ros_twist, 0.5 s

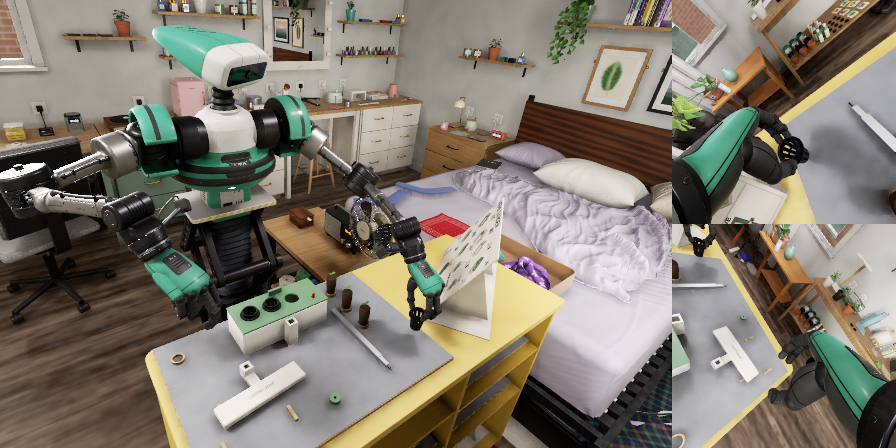R 536 -285 1074, -1 -1 -100, 87 49 -1, 49, tips 15 15 124, 24 78 125, 7 78 125, -10 40 66, -21 39 60. L 639 251 903, 0 0 -100, -100 1 0, 31, tips 15 -23 124, 24 -70 125, 6 -69 125, -10 -40 59, -21 -40 54. Base. Camera 1116 -424 1583, -69 54 -48, 59 80 6

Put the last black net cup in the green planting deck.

right_twist: {linear: {x: 0.000, y: 0.000, z: 0.000}, angular: {x: 0.00, y: 0.00, z: 0.00}}
right_gripper: {position: 0.049}
right_thumb: {thumb_x: 0.000, thumb_y: 0.000, thumb_z: 0.000}
right_index: {index_x: 0.000, index_y: 0.000, index_z: 0.000}
right_middle: {middle_x: 0.000, middle_y: 0.000, middle_z: 0.000}
right_ring: {ring_x: 0.000, ring_y: 0.000, ring_z: 0.000}
right_little: {little_x: 0.000, little_y: 0.000, little_z: 0.000}
left_twist: {linear: {x: -0.105, y: -0.110, z: 0.131}, angular: {x: 0.00, y: 0.00, z: 0.00}}
left_gripper: {position: 0.017}
left_thumb: {thumb_x: 0.000, thumb_y: 0.000, thumb_z: 0.000}
left_index: {index_x: 0.000, index_y: 0.000, index_z: 0.000}
left_middle: {middle_x: 0.000, middle_y: 0.000, middle_z: 0.000}
left_ring: {ring_x: -0.001, ring_y: -0.002, ring_z: -0.002}
left_little: {little_x: -0.001, little_y: -0.002, little_z: -0.002}
cmd_vel: {linear: {x: 0.000, y: 0.000}, angular: {z: 0.000}}
